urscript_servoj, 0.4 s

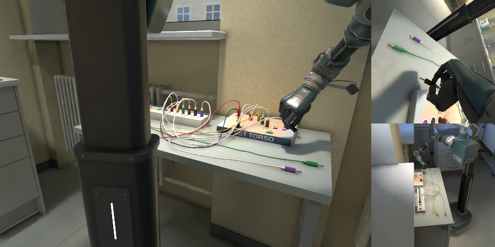R joints -30 78 0 86 -66 79 26, 277 -445 72, 23 15 -96, -67 74 -4, 1, tips 18 35 106, 18 57 108, 6 45 62, -10 43 56, -22 42 51. Torso joints 771. Base. Camera -494 -178 338, 94 10 -32, 11 -99 1
servoj([-0.5194, 1.3560, -0.0069, 1.5030, -1.1598, 1.3849, 0.4470])
rq_move(254)
set_thumb([0.018, 0.035, 0.106])
set_index([0.018, 0.057, 0.108])
set_middle([0.006, 0.045, 0.062])
set_ring([-0.010, 0.043, 0.056])
set_little([-0.022, 0.042, 0.051])
set_torso([0.771])
set_base([0.000, 0.000, 0.0000])

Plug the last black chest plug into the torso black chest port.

servoj([-0.6574, 1.0742, 0.3387, 1.4283, -0.9104, 1.2710, 0.1838])
rq_move(255)
set_thumb([0.020, 0.053, 0.095])
set_index([0.022, 0.039, 0.096])
set_middle([0.006, 0.045, 0.063])
set_ring([-0.010, 0.043, 0.055])
set_little([-0.022, 0.041, 0.051])
set_base([0.000, 0.000, -0.0003])
